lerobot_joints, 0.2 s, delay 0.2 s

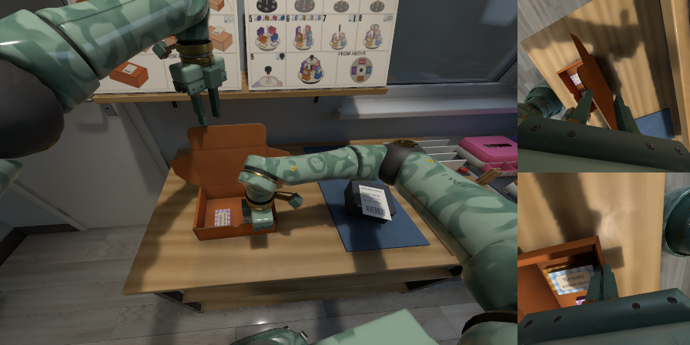R joints 83 29 -89 115 -142 109 148, 412 -82 67, 0 0 -100, -99 13 0, 2. L joints 117 -6 -88 39 146 -129 -45, 602 0 318, 0 1 -100, 68 -73 0, 37. Torso joints 256. Base. Head -14 46. Camera 180 -20 531, 67 -17 -72, -25 -97 0
{"right_j1.pos": 83.4, "right_j2.pos": 29.0, "right_j3.pos": -89.1, "right_j4.pos": 115.1, "right_j5.pos": -142.4, "right_j6.pos": 108.9, "right_j7.pos": 148.3, "right_grip.pos": 2, "left_j1.pos": 117.3, "left_j2.pos": -5.8, "left_j3.pos": -88.3, "left_j4.pos": 39.0, "left_j5.pos": 145.8, "left_j6.pos": -128.6, "left_j7.pos": -44.7, "left_grip.pos": 34, "t1.pos": 255.7, "forward.pos": 0.0, "left.pos": 0.0, "turn_left.pos": 0.0, "pan.pos": -14.3, "tilt.pos": 45.9}

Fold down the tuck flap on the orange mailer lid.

{"right_j1.pos": 83.2, "right_j2.pos": 28.9, "right_j3.pos": -89.2, "right_j4.pos": 114.7, "right_j5.pos": -142.3, "right_j6.pos": 108.6, "right_j7.pos": 148.2, "right_grip.pos": 0, "left_j1.pos": 116.0, "left_j2.pos": -4.7, "left_j3.pos": -88.3, "left_j4.pos": 41.6, "left_j5.pos": 144.2, "left_j6.pos": -126.9, "left_j7.pos": -44.4, "left_grip.pos": 34, "t1.pos": 257.1, "forward.pos": 0.1, "left.pos": -0.1, "turn_left.pos": 0.0, "pan.pos": -14.3, "tilt.pos": 45.9}
